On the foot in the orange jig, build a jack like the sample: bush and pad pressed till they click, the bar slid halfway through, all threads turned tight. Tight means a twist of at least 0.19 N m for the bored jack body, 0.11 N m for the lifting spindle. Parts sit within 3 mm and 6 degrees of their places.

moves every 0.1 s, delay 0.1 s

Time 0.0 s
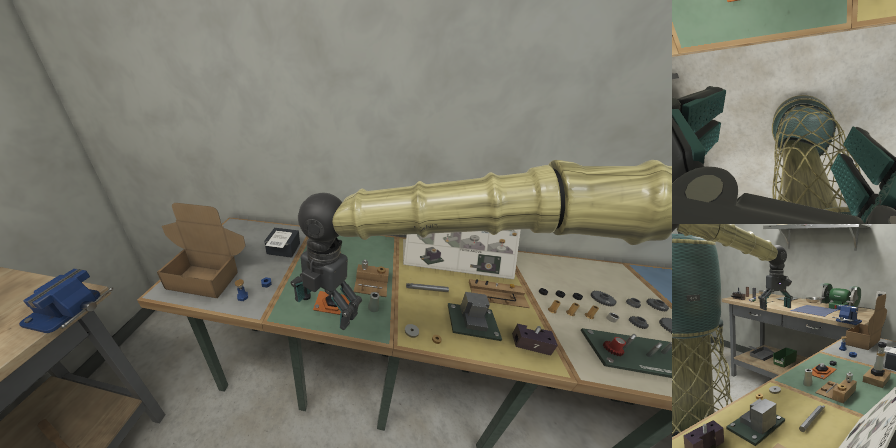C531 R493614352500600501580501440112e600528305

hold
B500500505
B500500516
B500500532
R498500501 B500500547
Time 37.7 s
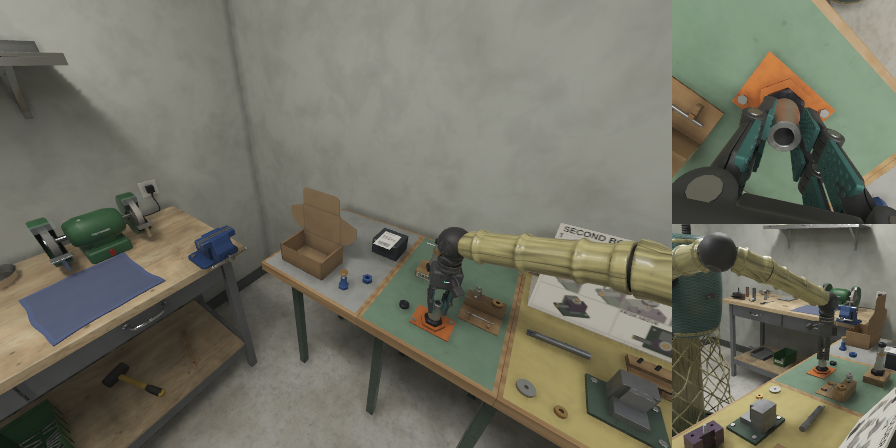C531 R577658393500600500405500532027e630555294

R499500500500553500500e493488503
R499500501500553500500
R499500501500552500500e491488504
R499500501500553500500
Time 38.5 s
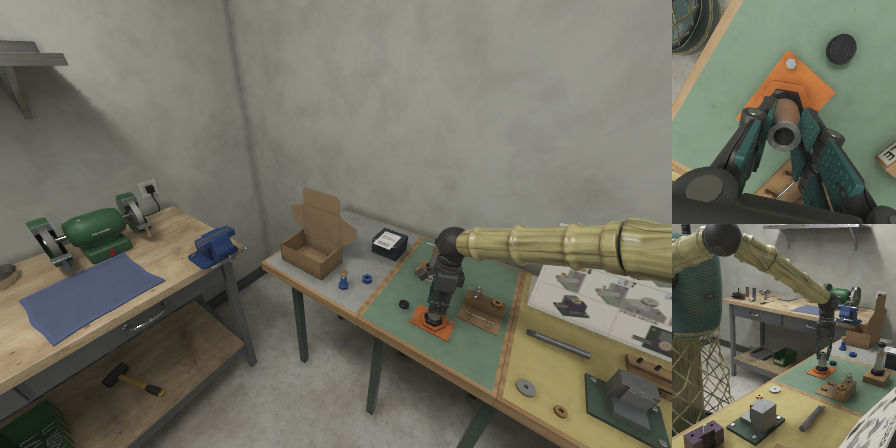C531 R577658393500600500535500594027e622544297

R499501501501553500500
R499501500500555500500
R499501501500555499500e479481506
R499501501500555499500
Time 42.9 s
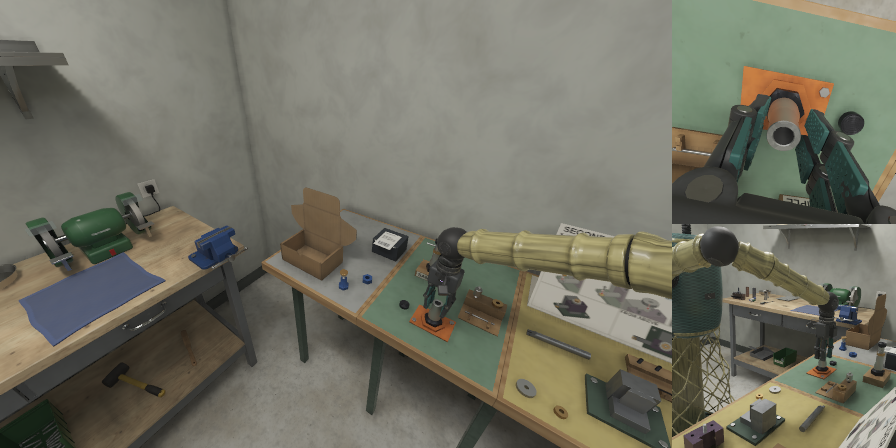C531 R577658393500600501421500561040e627551295

R499500500499447500500e506513498
R500499500500447500500
R500501499500453501500e506512498
R500500500500463500500
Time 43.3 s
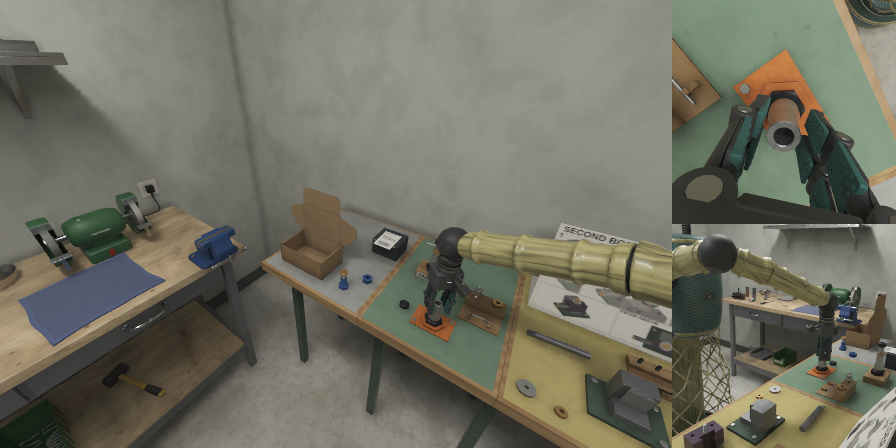C531 R577658393500600500401500487040e630556294

R500500500500475500500
R499500500500489500500
R499500500
hold
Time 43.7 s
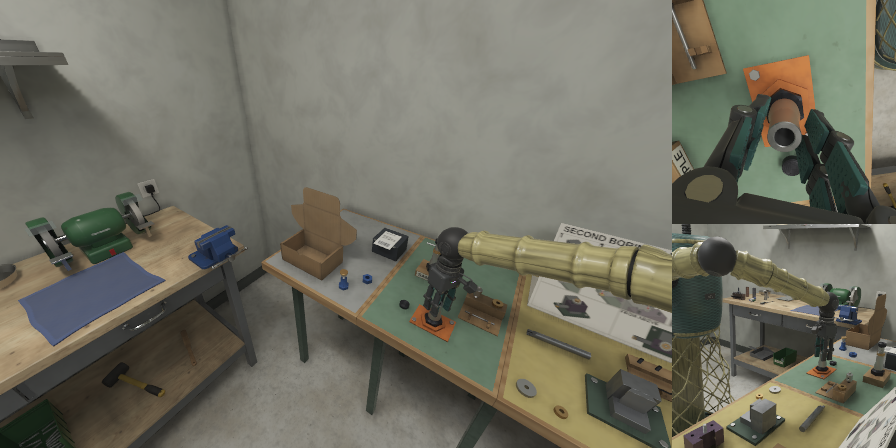C531 R577658393500600500410500457040e631558294

hold
R500500500500500500460
hold
hold
hold
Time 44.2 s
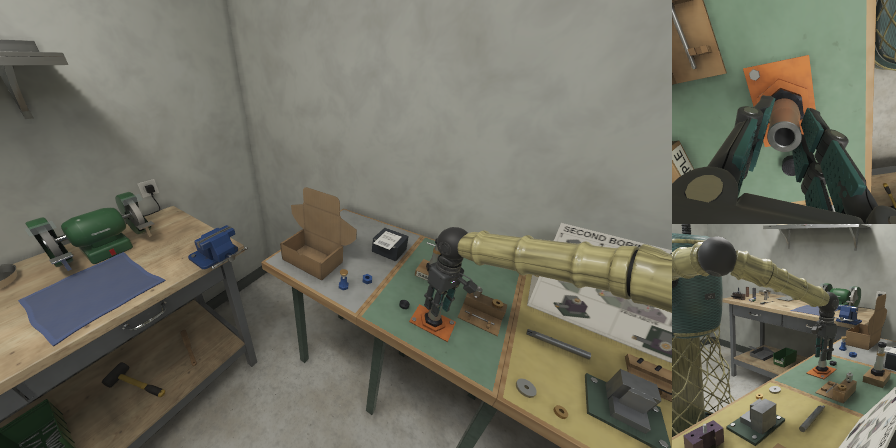C531 R577658393500600500410500457027e631558294

R500499500500505500500
R500500500500515500500e500500500
R500500500500528500500
R500500500500542500500e497493501
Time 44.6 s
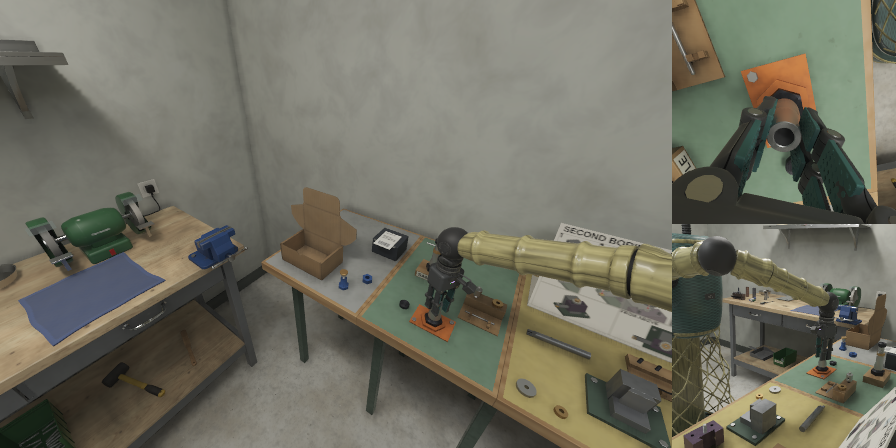C531 R577658393500600500406500467027e631558294

R499500500500549500500
R499500500500552500500e494488502
R499500500500552500500e494489502
R499500500500553500500e494489502
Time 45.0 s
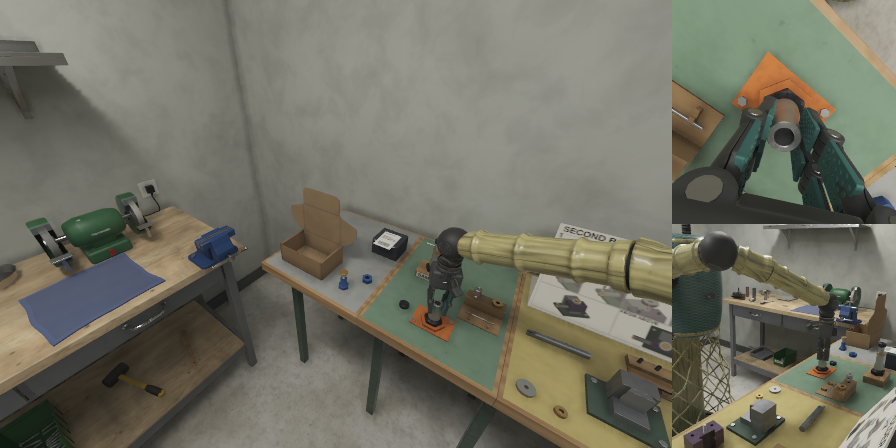C531 R577658393500600500410500544027e628553295

R499500500500553500500
R498500500500553500500e491486503
R498500500500552499500e491488503
R499500500500553499500
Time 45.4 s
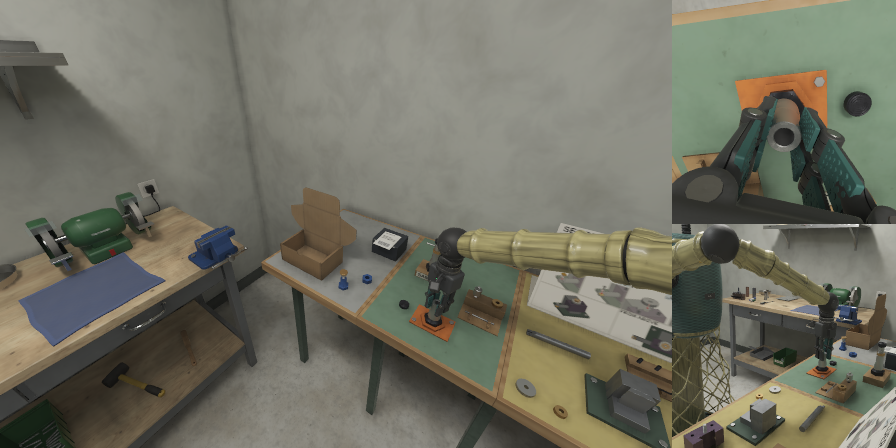C531 R577658393500600500460500592026e625548296

R499501501500553500500e489486504
R499501501500552500500
R499501500500552500500
R499501500500553499500
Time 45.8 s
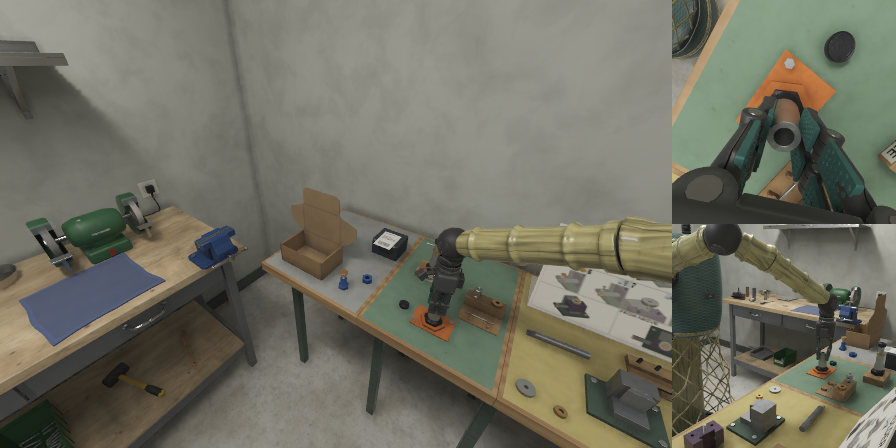C531 R577658393500600500538500593026e621542298

R498501501500554499500
R498501501500555500500
R499501500500556500500e478482506
R499501500500556500500
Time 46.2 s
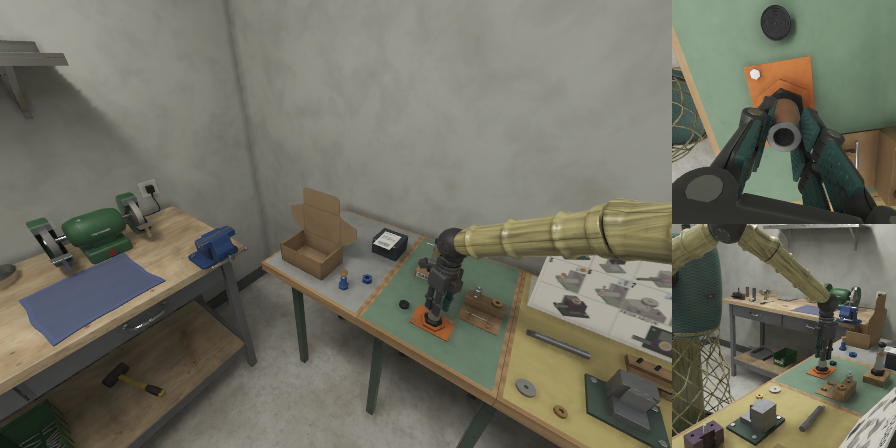C531 R577658393500600500593500536026e612533300

R499501501500556499500e474484507
R499501501499557499500
R499501501499558500500
R499501500500558500500e468484508
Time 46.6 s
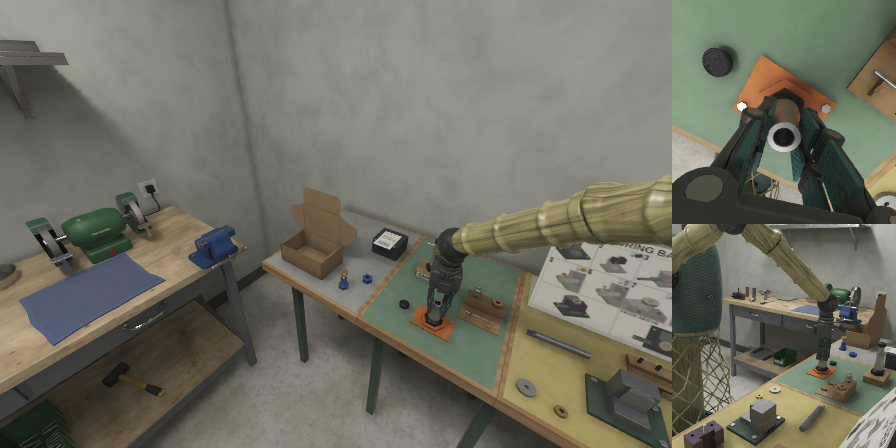C531 R577658393500600500588500453027e602525302

R499501500500559499500
R500501500500557499500e466487508
R499501500500546499500
R499500500500532500500
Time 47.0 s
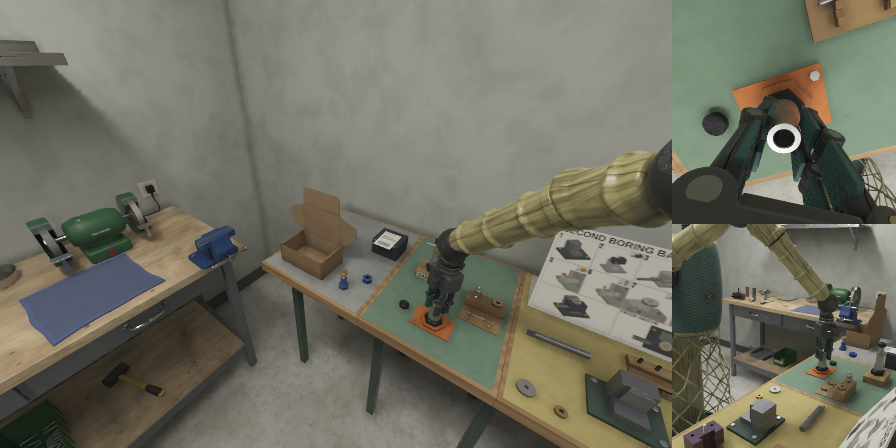C531 R577659392500600500515500401028e585518306

R500500500500518500500
hold
hold
R500500500500502500521
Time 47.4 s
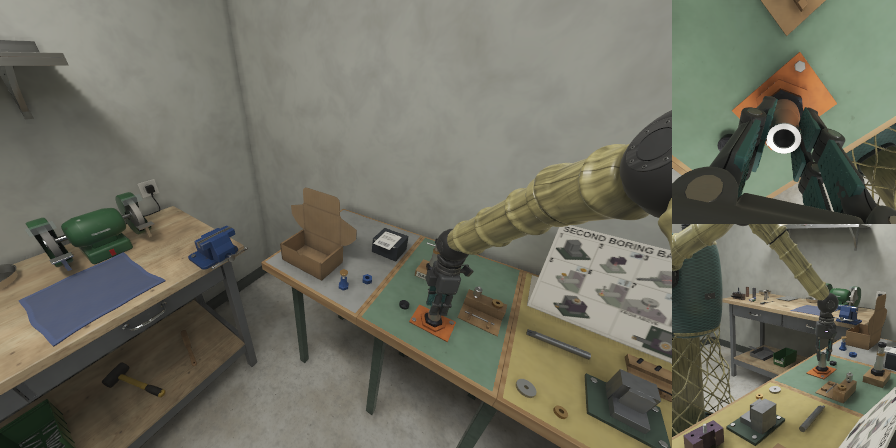C531 R577659392500600500495500400027e582517306

hold
hold
hold
R499499500
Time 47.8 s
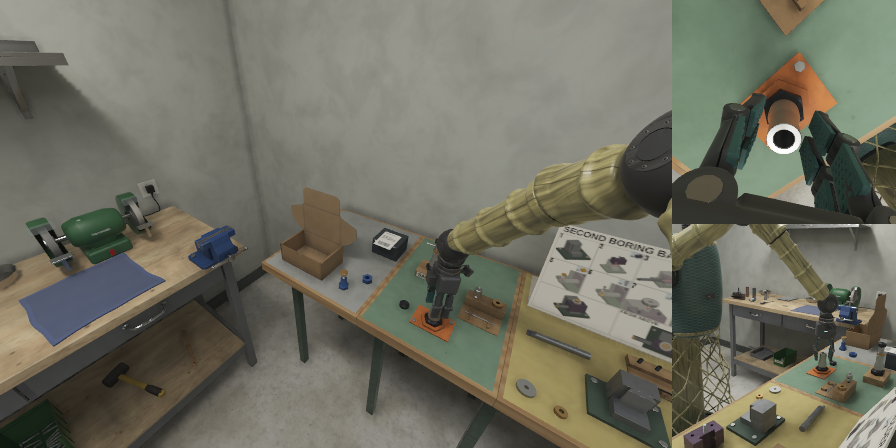C531 R577659392500600500493500400048e582517306

R499493500500499500500
R500486500500496500500
R504478501500489500500
R510476501500480500500e521494488
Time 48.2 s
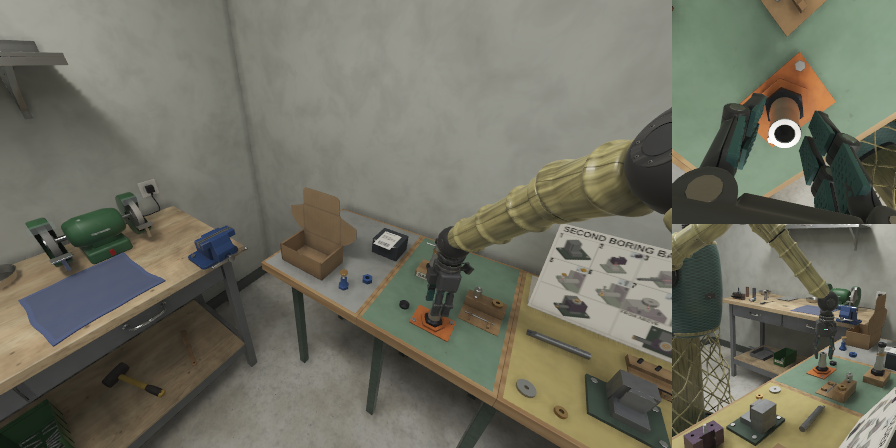C531 R577656392500600500496500400048e582515305

R526483504500468500500e538505487
R540494507499457500500
R545501509499452501500
R544504508500451501500
